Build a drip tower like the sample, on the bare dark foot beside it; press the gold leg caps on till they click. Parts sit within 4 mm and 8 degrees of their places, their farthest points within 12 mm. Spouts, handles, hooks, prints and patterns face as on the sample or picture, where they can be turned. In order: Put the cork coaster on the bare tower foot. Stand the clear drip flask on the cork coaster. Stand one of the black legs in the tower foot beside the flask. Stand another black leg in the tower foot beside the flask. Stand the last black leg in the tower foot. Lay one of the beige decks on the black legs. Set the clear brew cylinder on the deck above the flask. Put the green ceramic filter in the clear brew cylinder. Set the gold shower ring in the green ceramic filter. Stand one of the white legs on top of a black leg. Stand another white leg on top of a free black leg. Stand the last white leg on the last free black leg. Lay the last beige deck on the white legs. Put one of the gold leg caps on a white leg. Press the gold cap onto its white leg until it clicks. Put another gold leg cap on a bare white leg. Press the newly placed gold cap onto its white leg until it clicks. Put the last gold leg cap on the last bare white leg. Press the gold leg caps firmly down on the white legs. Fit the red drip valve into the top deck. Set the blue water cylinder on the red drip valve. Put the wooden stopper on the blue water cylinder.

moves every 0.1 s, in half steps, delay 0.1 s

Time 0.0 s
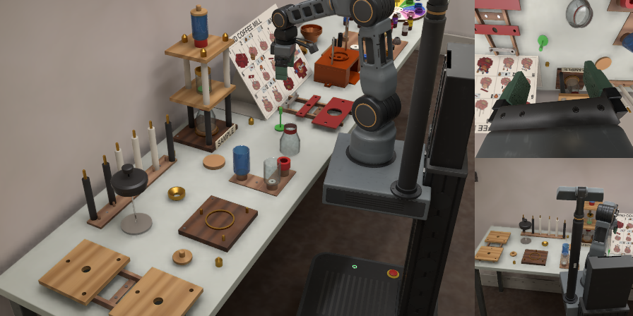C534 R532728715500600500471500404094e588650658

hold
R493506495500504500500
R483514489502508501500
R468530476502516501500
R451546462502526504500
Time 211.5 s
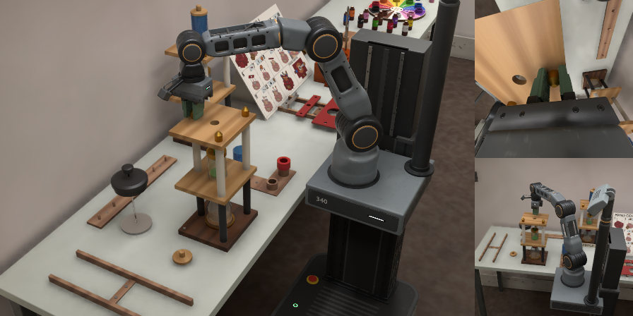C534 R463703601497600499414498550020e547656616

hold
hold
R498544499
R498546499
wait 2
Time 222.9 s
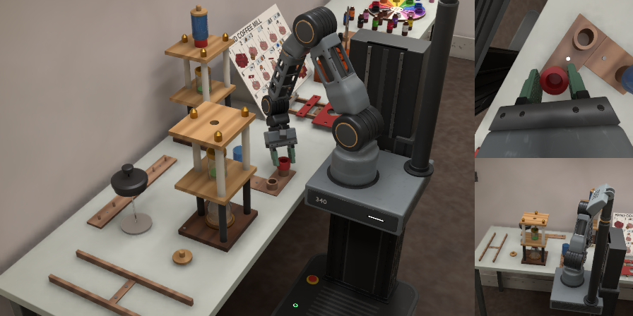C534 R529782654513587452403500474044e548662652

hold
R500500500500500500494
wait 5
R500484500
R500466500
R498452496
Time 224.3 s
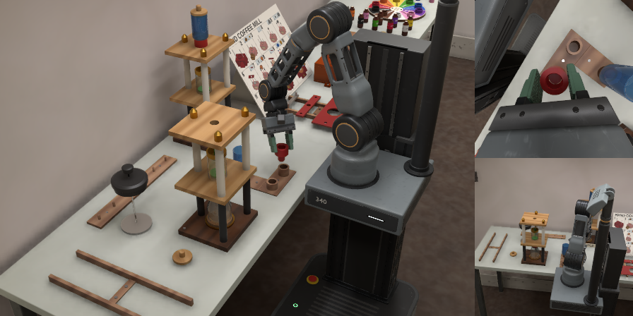C534 R526765651514587453404500472044e557655642

R467412467498494499500
R465410466497494501500
R465408466497494501500
R465410466498496499500
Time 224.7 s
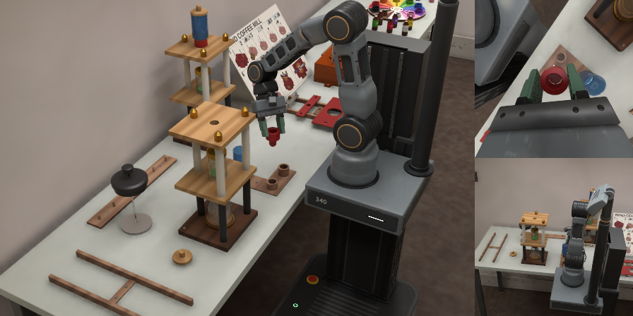C534 R519745644516587453405500468044e566651631

R465410466500496500500
R465410466500496500500
R466410465498496499500
R466410465497496501500
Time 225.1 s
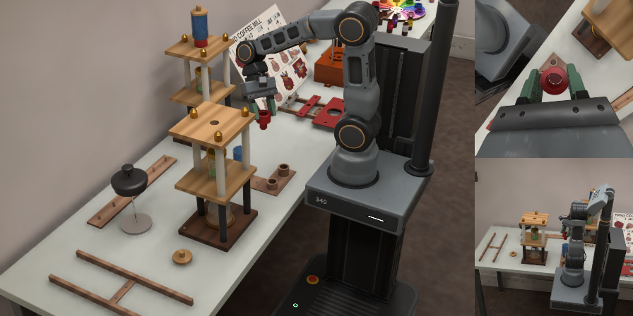C534 R511725637518587454406500465044e572649625

R464410464
R464412461498498499500
R463416458498498499500
R461420454
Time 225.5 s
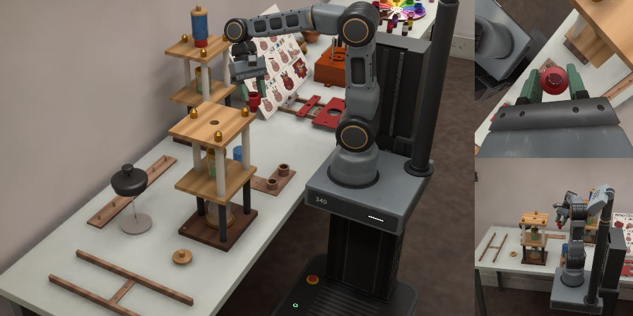C534 R503705629519587454407500462044e573649624

R460422449500498500500
R454434440
R449448429
R445466421
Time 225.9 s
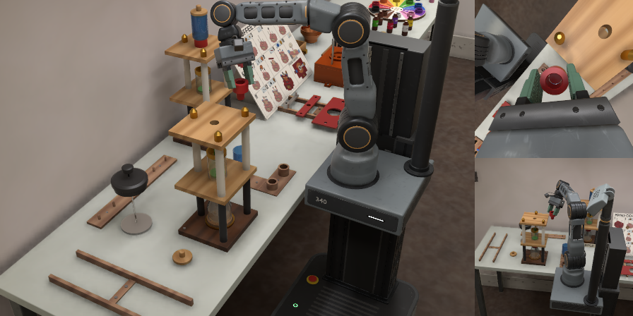C534 R494689616520587455408501461044e569650624

R445486417
R445506417
R446520422
R461528444
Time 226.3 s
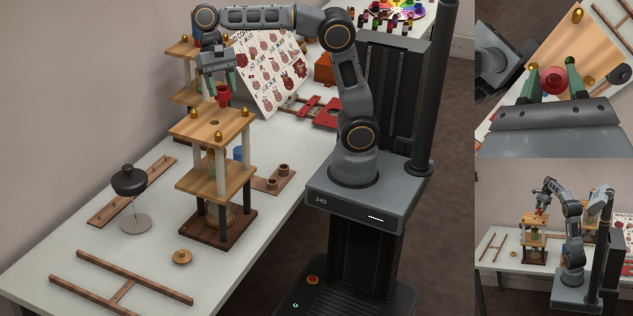C534 R482687598520587455408501461044e558652622

R478526468
R489516488
R497506498
hold
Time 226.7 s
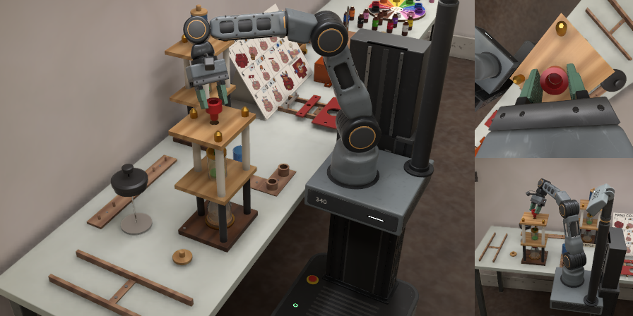C534 R477691592519587454408500461044e552654620

R500500500
hold
R500502500
R500506500
R500512500
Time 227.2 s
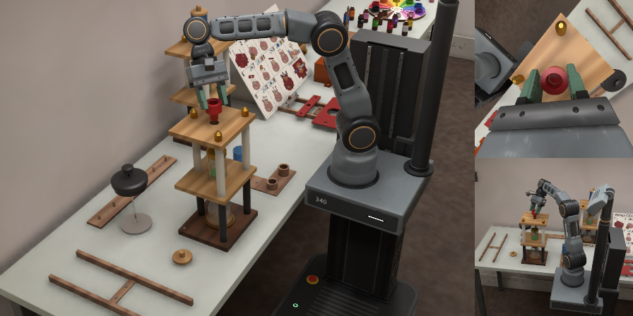C534 R477691592519587454408500461044e552654620

R500518500
R502526501
R500532500
R500530500
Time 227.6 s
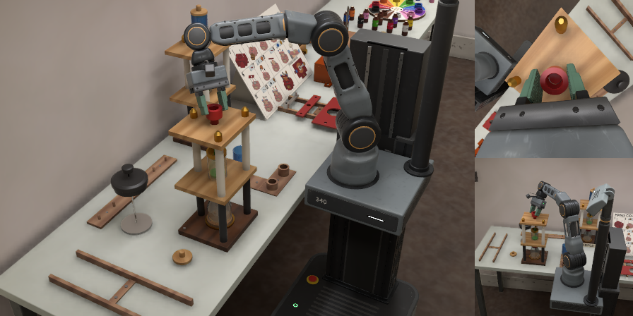C534 R478696592519587454408500462044e553653620

R500524500
R500512500
hold
hold
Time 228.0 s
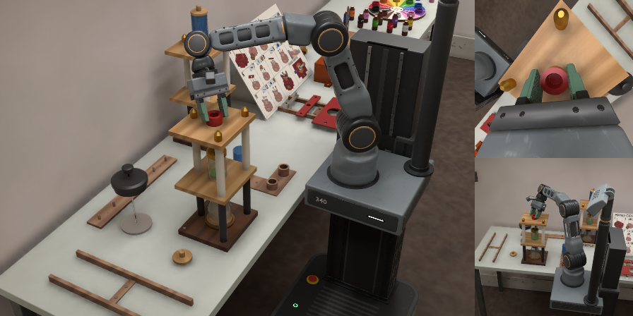C534 R478700592519587454408500462044e553653620

R500500500500500500510
hold
hold
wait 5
R498492506
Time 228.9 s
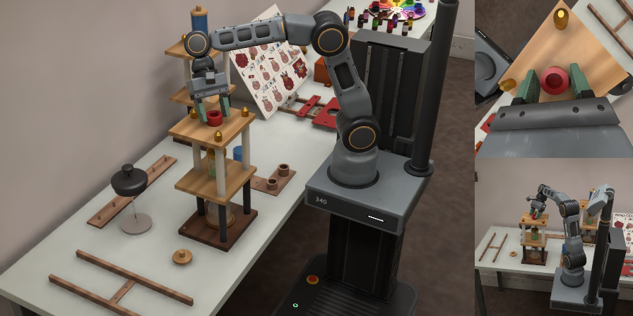C534 R478700592519587454408500462054e553653620

R495476514
R494464523
R499462533502502501500
R513470552507502505500
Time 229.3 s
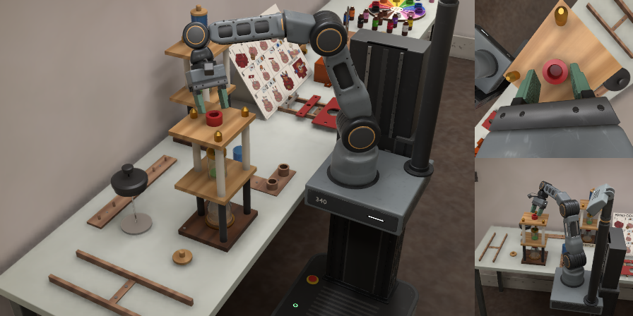C534 R477695596519587454408500462054e552654621

R532480573510502507500
R547496588513502509517
R552512591516502508500
R550530590516500508500
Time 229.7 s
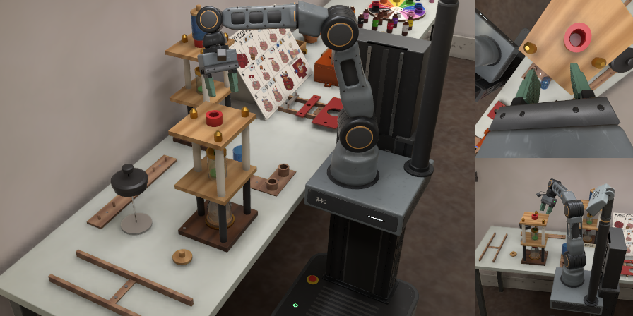C534 R485692613513591461407498463054e561651623

R545550586514498507500
R535566580515494506500
R526580571517490507500
R519590561517488507500
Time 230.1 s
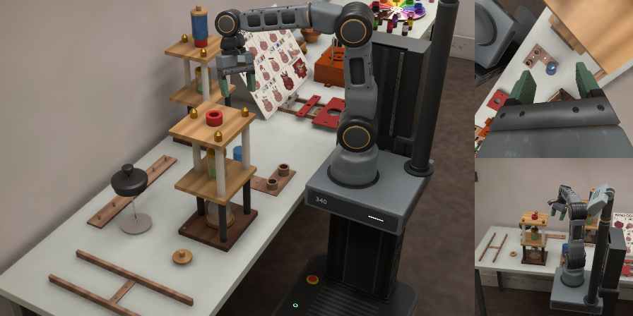C534 R494704631509596472408497461071e571649624

R512598554517486507500
R503602546517482507500
R499604540516478508500
R497604537516476508500
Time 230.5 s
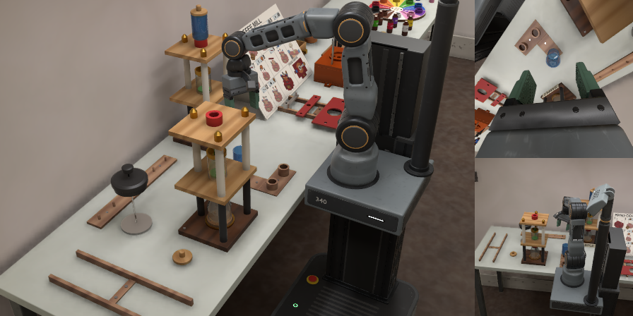C534 R496725642506599485414497449071e570649625

R494604530516476508500
R492606526516474508500
R491606523513474509500
R492590516510482507500
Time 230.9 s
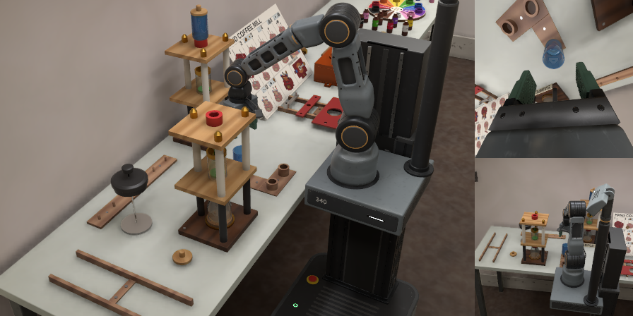C534 R495749649502600497425499433071e562651627

R494564508
R498538503
R500516500
hold
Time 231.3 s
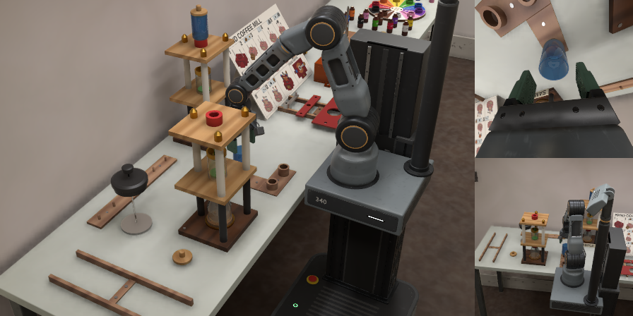C534 R494761651500600500429500430071e553654630

hold
hold
R500514500
R500530500500498500500
R500550500
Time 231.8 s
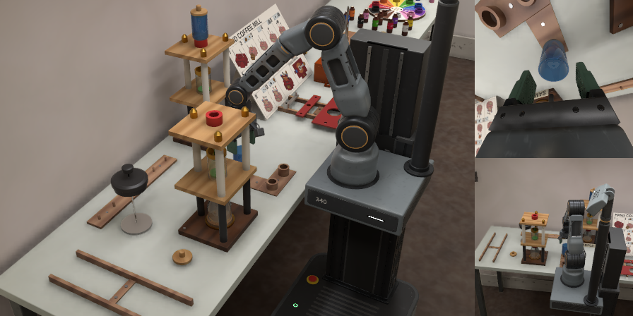C534 R494763651500600500429500430071e552654631

R500562500
R500558500
R500546500
R500532500
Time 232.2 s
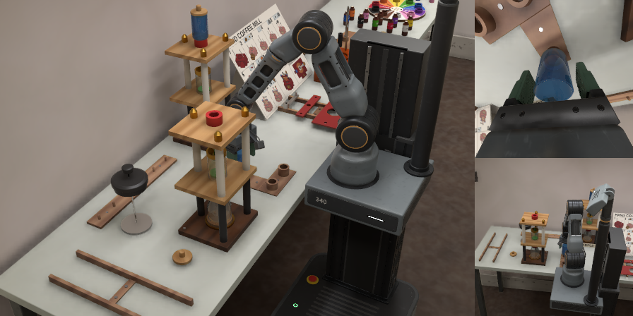C534 R494773651500600500430500429071e544658634

R500520500
R500510500
hold
hold
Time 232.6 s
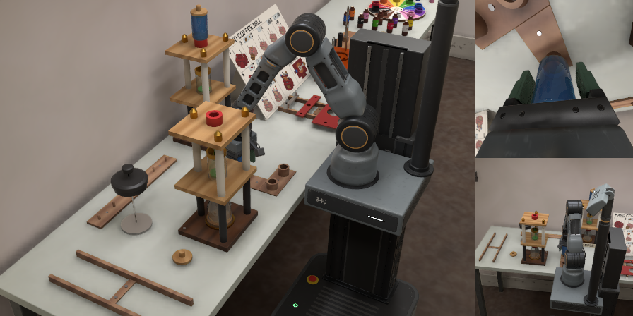C534 R494780651500600500430500429071e540661635

R500498500500500500478
hold
hold
hold
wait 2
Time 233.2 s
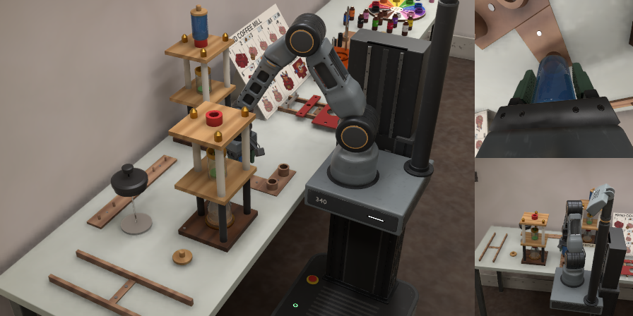C534 R494780651500600500430500429055e540660635

hold
hold
R500484500500500500496
R500466500
R502450501
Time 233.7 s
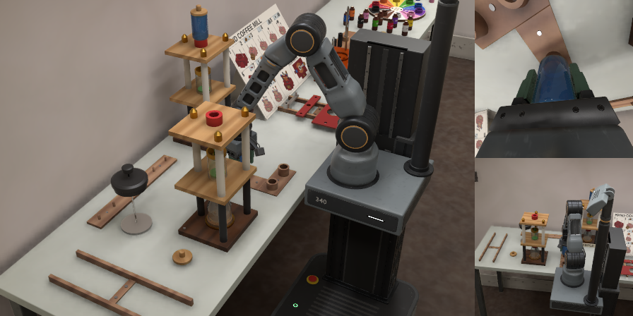C534 R494779651500600500430500429052e541660635

R503436502500498500500
R512420503500490500500
R523410506500482500500
R529406510500480500500
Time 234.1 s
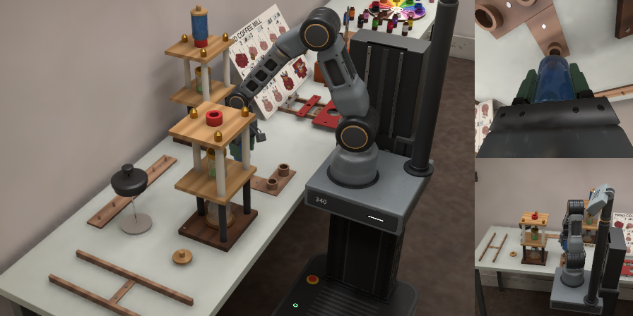C534 R495765652500600500432500427052e552654631

R533406513500482500500
R534406514500484500500
R534406514501486498500
R533406513499490497500
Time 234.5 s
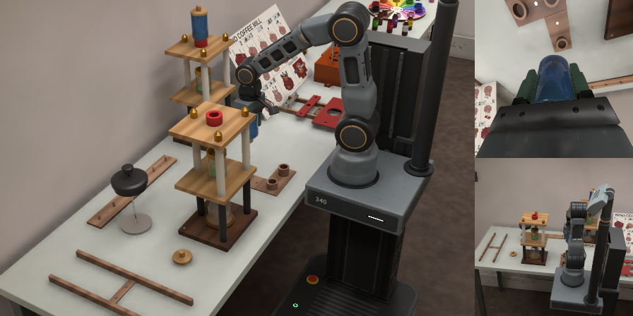C534 R502743654499600500443499418052e570649626

R530406513
R529404515
R526404515500502500500
R521402515500508500500
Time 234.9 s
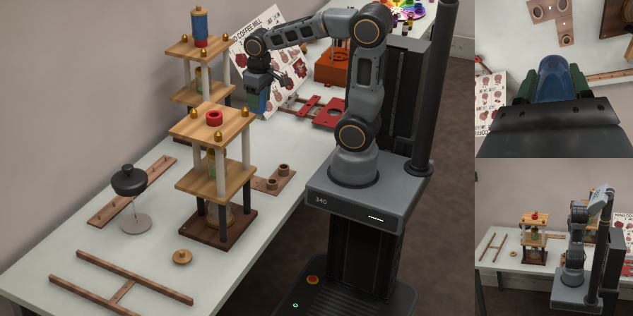C534 R509722657500600500447499415052e582649620

R517402514501512498500
R513402516501514498500
R511402515500518500500
R509404516500520500500
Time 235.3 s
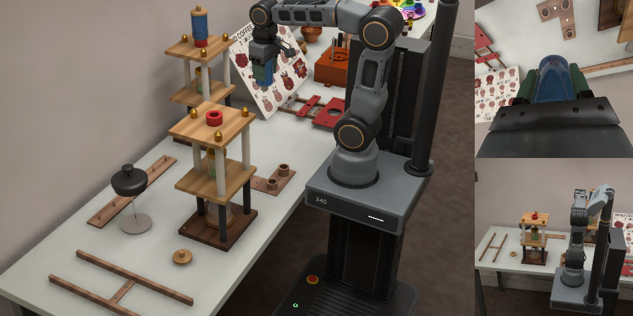C534 R513700660500600500440500420052e587649617

R506410519500520500500
R508436520498514499500
R508460517
R505482511501502498500
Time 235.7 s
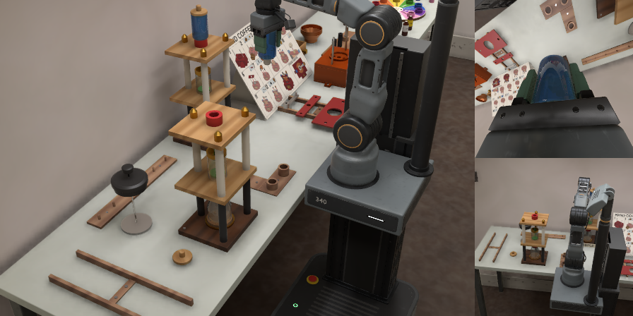C534 R516681664500600499430499429052e585649618

hold
hold
hold
B506500500
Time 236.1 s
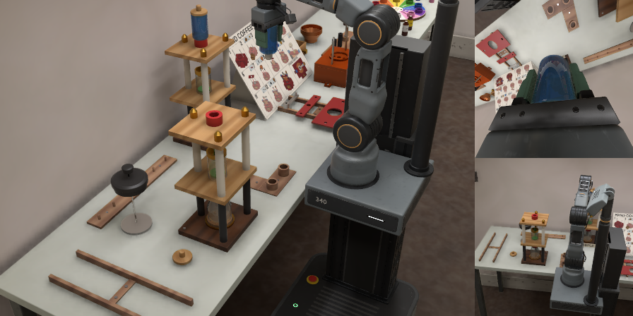C534 R516679665500600500429500429052e584649618

B515500500
B526500500
B536500500
B545500500
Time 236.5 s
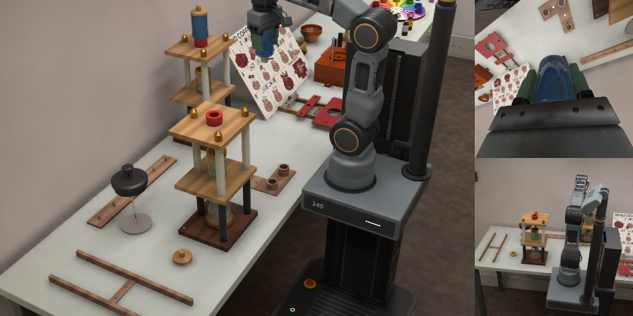C534 R512679658500600500429500429052e581649613

B552500500
B558500500
B563500500
B565500499
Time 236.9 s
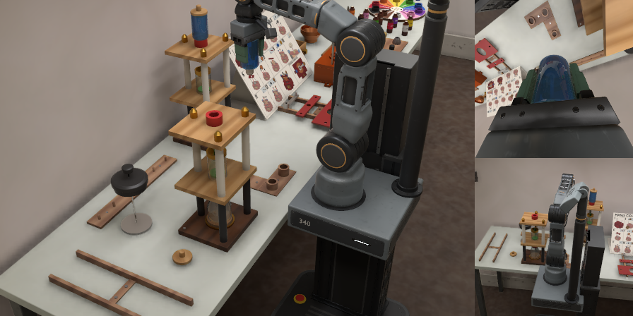C534 R500679638500600500429500429052e569649594

B565500499
B564500500
B561500500
B557500500
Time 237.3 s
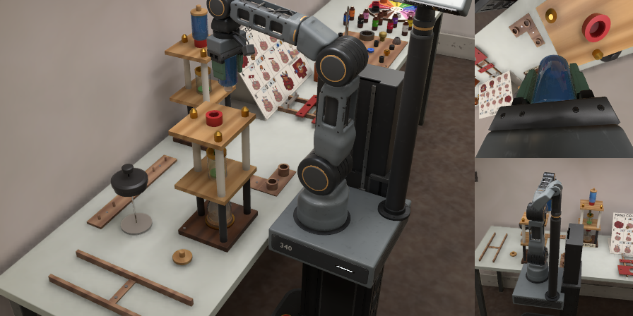C534 R485679613500600500429500429052e555649569

B551500500
B543500500
B534500500
R502500501499500502500 B523500500
